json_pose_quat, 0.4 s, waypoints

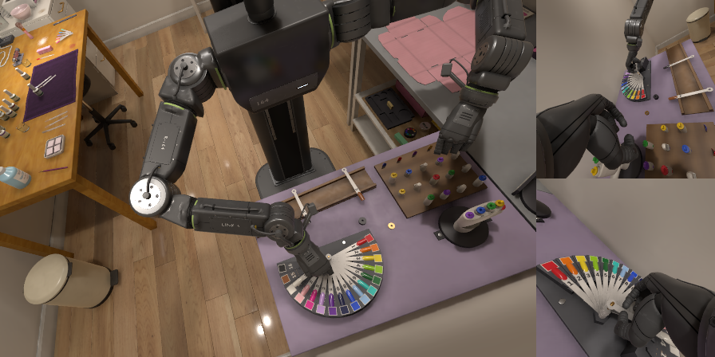R 537 -69 54, -4 15 -99, 97 25 0, 0, tips 14 28 90, 15 46 92, 6 36 59, -9 34 52, -18 33 47. L 417 283 210, 0 0 -100, -59 80 0, 7, tips 14 -25 91, 15 -53 92, 6 -36 63, -8 -34 55, -18 -33 50. Base. Camera 684 -107 809, -51 -2 -86, 30 93 -20
{"right": {"position": [0.537, -0.069, 0.054], "rotation": [0.061, -0.609, -0.789, -0.049], "gripper": 0.000, "thumb": [0.014, 0.028, 0.090], "index": [0.015, 0.046, 0.092], "middle": [0.006, 0.036, 0.059], "ring": [-0.009, 0.034, 0.052], "little": [-0.018, 0.033, 0.047]}, "left": {"position": [0.417, 0.283, 0.210], "rotation": [0.001, -0.312, 0.950, -0.001], "gripper": 0.007, "thumb": [0.014, -0.025, 0.091], "index": [0.015, -0.053, 0.092], "middle": [0.006, -0.036, 0.063], "ring": [-0.008, -0.034, 0.055], "little": [-0.018, -0.033, 0.050]}, "base": [0.000, 0.000, 0.000]}

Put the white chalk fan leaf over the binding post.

{"right": {"position": [0.538, -0.069, 0.046], "rotation": [0.068, -0.609, -0.789, -0.053], "thumb": [0.015, 0.030, 0.089], "index": [0.015, 0.044, 0.091]}, "left": {"gripper": 0.006, "index": [0.014, -0.053, 0.092], "middle": [0.006, -0.036, 0.062], "little": [-0.018, -0.033, 0.049]}}
